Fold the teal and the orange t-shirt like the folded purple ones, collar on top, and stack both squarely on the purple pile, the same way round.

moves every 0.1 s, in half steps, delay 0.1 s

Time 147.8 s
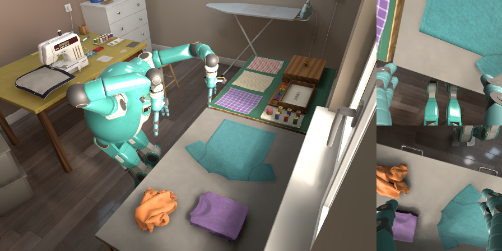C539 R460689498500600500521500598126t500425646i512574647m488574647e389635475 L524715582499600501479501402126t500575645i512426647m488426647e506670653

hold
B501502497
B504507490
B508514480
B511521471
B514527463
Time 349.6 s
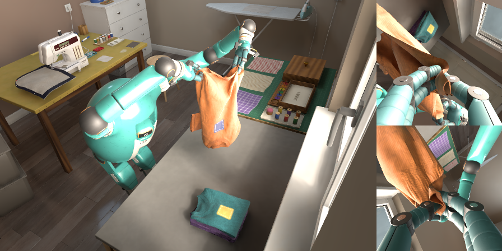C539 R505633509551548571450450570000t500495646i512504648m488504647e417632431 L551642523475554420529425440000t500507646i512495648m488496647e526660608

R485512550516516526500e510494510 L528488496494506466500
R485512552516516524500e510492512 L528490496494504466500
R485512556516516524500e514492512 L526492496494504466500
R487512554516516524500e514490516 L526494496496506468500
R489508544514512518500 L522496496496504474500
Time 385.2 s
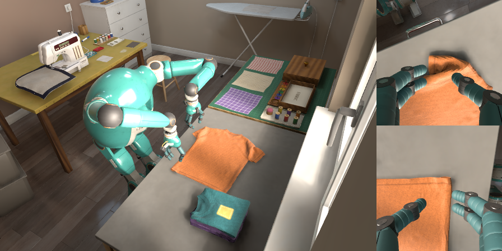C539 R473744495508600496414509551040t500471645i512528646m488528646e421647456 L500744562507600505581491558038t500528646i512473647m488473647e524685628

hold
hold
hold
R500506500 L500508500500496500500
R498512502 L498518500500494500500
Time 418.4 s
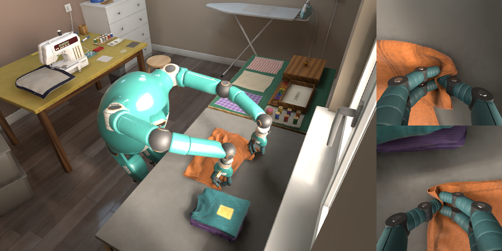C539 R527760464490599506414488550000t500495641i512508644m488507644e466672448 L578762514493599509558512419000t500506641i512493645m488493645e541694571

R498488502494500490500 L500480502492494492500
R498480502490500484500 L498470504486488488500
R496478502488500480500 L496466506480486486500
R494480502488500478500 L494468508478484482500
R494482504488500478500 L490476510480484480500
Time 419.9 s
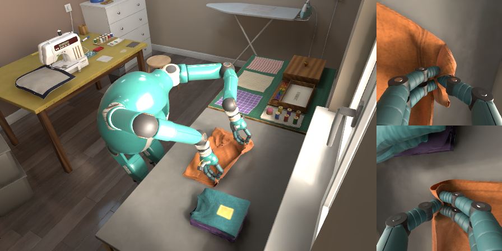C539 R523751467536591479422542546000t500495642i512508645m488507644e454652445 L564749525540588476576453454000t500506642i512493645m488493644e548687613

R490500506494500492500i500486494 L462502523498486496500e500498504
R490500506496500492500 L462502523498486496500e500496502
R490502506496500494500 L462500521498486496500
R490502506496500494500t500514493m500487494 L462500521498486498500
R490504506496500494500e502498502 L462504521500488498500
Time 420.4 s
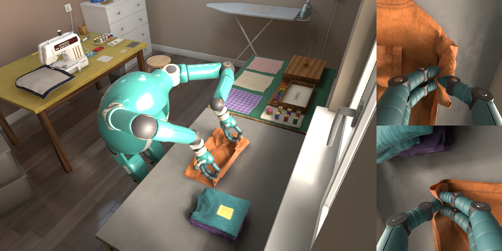C539 R521751468542587475425549544000t500495642i512508645m488507645e454652444 L554749530546586479578449465000t500506642i512494645m488493644e548687614

R490502506498500494500 L464504520500488498500
R492502506498500496500 L470504518500490498500
R494502504i500485493 L478502512500492498500
L488500506
hold
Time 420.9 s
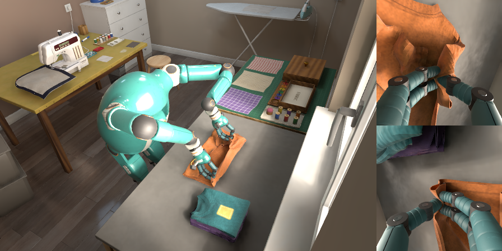C539 R518752469545585473427553543000t500495642i512508645m488507645e454653444 L545750535550585483580447473000t500506642i512494645m488493644e548689612

hold
hold
hold
hold
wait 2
R498502502498500498500 L494502504500498500500
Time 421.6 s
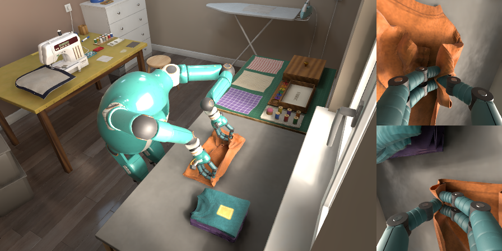C539 R518752469545585473427553543000t500495642i512508645m488507645e454653444 L545750535550585483580447473000t500506642i512494645m488493644e548689612

R494504502498500496500 L488502508500496500500
R490506504496500494500 L480502512500494502500
R488504506496500492500 L476502514500492502500
R488506508496500492500 L474504516500490502500
R488508508496500492500 L474506516502490502500e502504490
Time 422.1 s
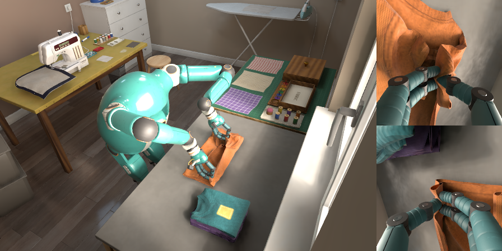C539 R516753471550581471430558541000t500495642i512508645m488507645e455655443 L540751539550585486583448478000t500506642i512494645m488493644e548691611

R488508508494500492500 L474506516502492502500e500504488
R488506508494500492500 L474506516500494502500e500504494
R490506506496500494500 L480506514500494502500
R492506504498500496500 L486504510502496502500
L492502506502498502500
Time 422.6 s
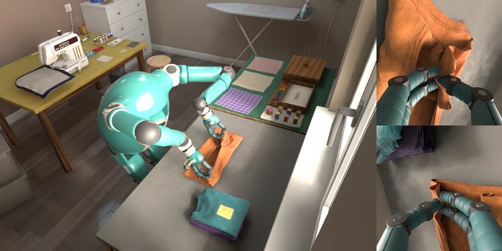C539 R513755472555577468434564539000t500495642i512508645m488507645e456659443 L534752542550586490585449483000t500506642i512494645m488493644e548692609

hold
hold
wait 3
R498502502502500502500 L500504500500500502500
R496506504504500506500 L498508502500500504500
R496508502504500508500 L496510504500500504500
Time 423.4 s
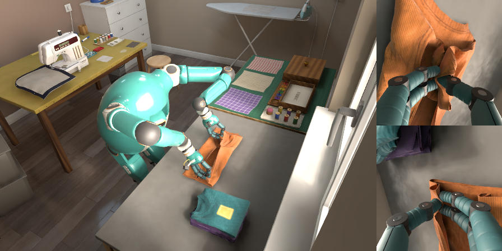C539 R513755473554578468433563540000t500495642i512508645m488507645e456659443 L534753543548587490585451483000t500506642i512494645m488493644e548692609

R496506502504500508500 L496508504500500504500
R496504502 L496504502
hold
hold
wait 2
R500500500504500508500t500513493i500487494m500488494e498484504 L500500500502500506500t500490496i500510496m500510496
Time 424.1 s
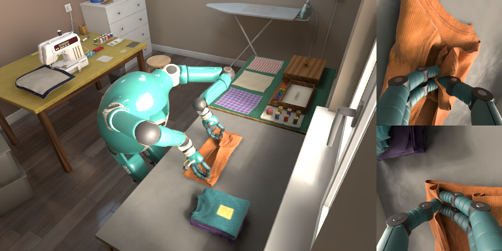C539 R512756473551581470431559541000t500495642i512508645m488507645e456659443 L533754543546588490586453483000t500506642i512494645m488493644e548693610

R500498500508500514500t500504498i500494498m500495498 L500500500504500514500t500491496i500509496m500509496
R500496500510500516500t500495502i500502501m500503501 L500498500504502516500t500495498i500506498m500505498
R498498500512500518500t500489503i500507501m500508501 L500498500504502516500t500504501i500498500m500498500
R498498500510500518500t500488503i500508501m500509501 L500498500504502516500t500509503i500493501m500493501
R500498500510500518500 L500498500504502516500t500511504i500491502m500491502
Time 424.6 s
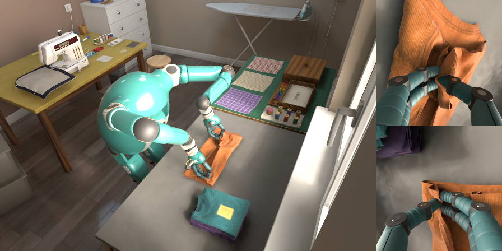C539 R511756473541588476424547545002t500491644i512510646m488509646e455655443 L532754543536593493591463481000t500507642i512493645m488493645e548692612

R500498500510500516500t500495501i500505501m500505501 L500500502504502514500t500510503i500491502m500491502
R500498500510500516500t500496500i500504500m500504500 L500500502502502514500t500506501i500494501m500494501
R500500500510500518500 L498500500502502516500t500504500i500495500m500495500
R500498500510500518500t500497500i500503500m500503500 L500498500504502516500
R500498500510500516500t500497500i500504500m500504500 L500498500504502516500t500504500i500496500m500496500
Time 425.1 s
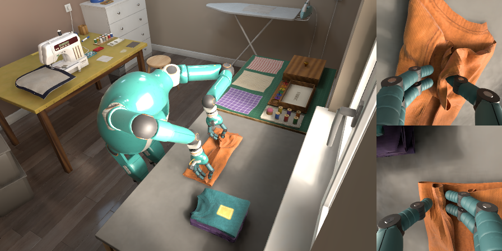C539 R511756474524596485417528549021t500480645i512518647m488518646e454652444 L532754544521598495595478478020t500519646i512482647m488482647e548690616

R500498500510500516500t500496500i500504500m500504500 L500498500504502516500
R498500500510500518500t500496500i500504500m500504500 L498500502504502516500t500504500i500496500m500496500e500492506
R498500500510500516500 L500500502504502514500t500503500
R500500500506500510500 L500500500502502508500
hold
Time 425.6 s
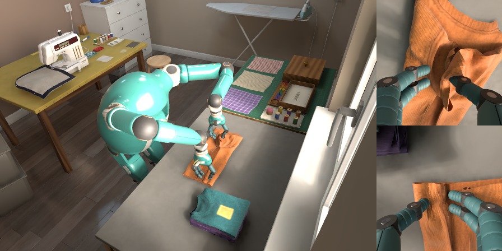C539 R510756474511599494414513550030t500475646i512523647m488523646e455654444 L531754544508600498597492476029t500524646i512477647m488477647e548689617

L500500500
hold
hold
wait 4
R500492500 L498494500500500504500
R500484500502500502500 L496488498502500508500
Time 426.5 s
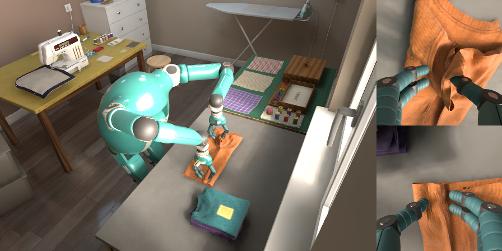C539 R510756474509599494414511550031t500475646i512523647m488524646e455654444 L531753544507600498597493475031t500525646i512477647m488477647e548689617

R500474500502498502500 L496484498504500512500
R502468500502494504500i500501500m500501500 L492482500504500514500
R506464504502490504500 L488486502504500514500
R508464506500488504500t500499500i500501500m500501500 L484490504504500514500
R510466508500486504500 L480496504502500512500
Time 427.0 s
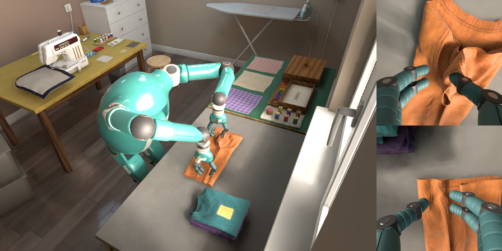C539 R511748475507600496411508546032t500475646i512524647m488524647e452651444 L529749544495600501597505475031t500525646i512477647m488477647e548688616

R512468510500484504500t500499500i500501500m500501500 L478502506502500510500
R514468512500482504500t500499500 L478508506502500510500
R516470514502480502500t500499500i500501500m500501500 L478510506502500508500
R516472516502478502500m500501500 L478512508
R516474516500478504500t500499500i500501500m500501500 L476514510
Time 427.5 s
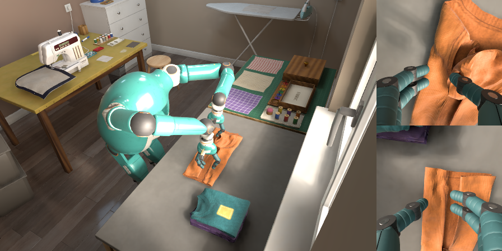C539 R514739478504600498405505530035t500473646i512525647m488525647e454650445 L523751546487599503596514475031t500525646i512477647m488477647e548690617

R518476518500476504500m500501500 L476512510
R520480520502476504500 L480506510502496500500t500501500i500499500m500499500
R520486518502478504500 L486494508502492500500
R518490518502482502500 L492482506502488500500i500499500m500499500
R516494516500484500500 L496468504502484500500
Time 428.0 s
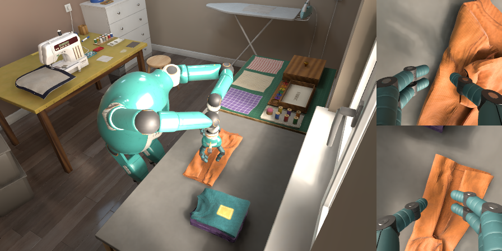C539 R519734482501600499401501511036t500473646i512526647m488526647e457650448 L518752548487599503597514478032t500525646i512476647m488476647e548690617

R516494514500484500500 L498460502502484500500
R514496512500486502500 L500462500502488500500
R508498508500490502500 L500468500502492500500
R504500504 L500482500500496500500
hold
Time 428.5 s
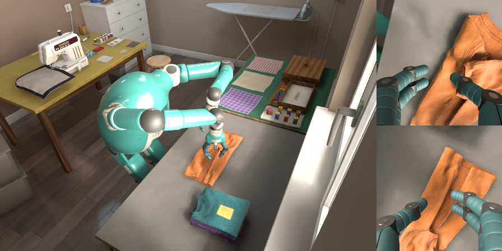C539 R522733486500600500400500498036t500473646i512526647m488526647e461651451 L517743548487599504599514490033t500526646i512476647m488476647e548685618

hold
hold
L500500500 B500502500
B499508500
B499516500
B499524500
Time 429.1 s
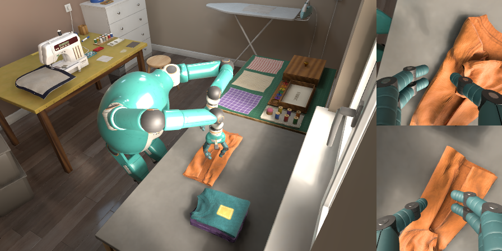C539 R523733487500600500400500498036t500473646i512526647m488526647e462651452 L518742549487599503599513491033t500526646i512476647m488476647e548685619

B498529499
B498531499
R500500500 B499530499
B499526500
B499520500
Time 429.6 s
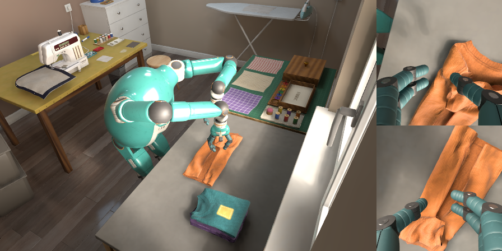C539 R530733502500600500400500498036t500473646i512526647m488526647e469651468 L525742564487599503599513490033t500526646i512476647m488476647e556685634

B499513500
hold
hold
hold
hold
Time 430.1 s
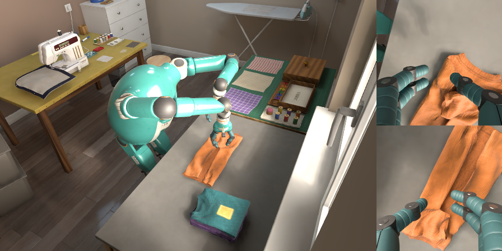C539 R532733505500600500400500498036t500473646i512526647m488526647e471651471 L527742568487599503599514490033t500526646i512476647m488476647e558685637

hold
hold
hold
R502500502
R508500510500492500500 L502500500500494500500t500501500i500499500m500499500
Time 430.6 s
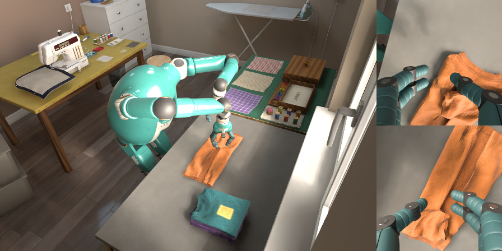C539 R532733505500600500400500498036t500473646i512526647m488526647e471651471 L527742568487599503599514490033t500526646i512476647m488476647e558685637

R518500522498484502500 L504500500500486500500
R530502534498476502500 L508502500498478500500m500499500
R535504544498470504500t500499500i500501500 L510502500498472498500t500501500i500499500m500499500
R537506551496468504500 L510502500498470498500m500499500
R539506551496466502500 L510502500498470500500t500501500i500499500m500499500
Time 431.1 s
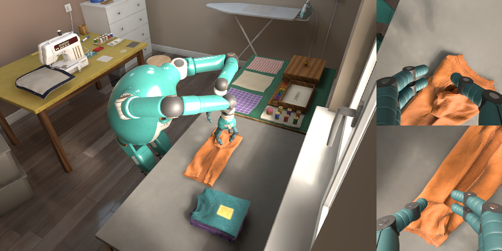C539 R540733515498600497403497475037t500472646i512526647m488526647e480655480 L529743568487599500599513511036t500527646i512474647m488474647e557685640

R539506551498466502500 L508502502498470500500m500499500
R537508551498466502500m500501500 L508504502498470498500t500501500i500499500m500499500
R535510552496466504500 L508504500498470498500
R535510552496468504500 L508504500498468500500
R535514552498468504500 L508506502498466500500
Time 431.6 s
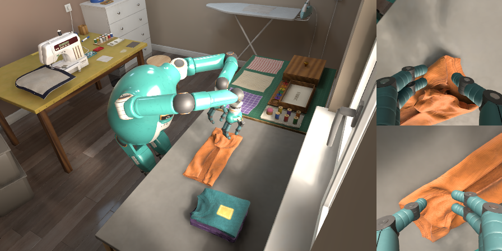C539 R549735528496600494414493449038t500472646i512527647m488527647e489660491 L531743568489599495593512535037t500528646i512473647m488473647e557685643

R533518552498468504500 L508508502498466500500i500499500m500499500
R533522554498468504500 L506508502498466500500
R533526554498470504500 L506510504498466500500
R533530554498470504500 L508512504498468500500
R531532552498470504500 L506512502498468502500
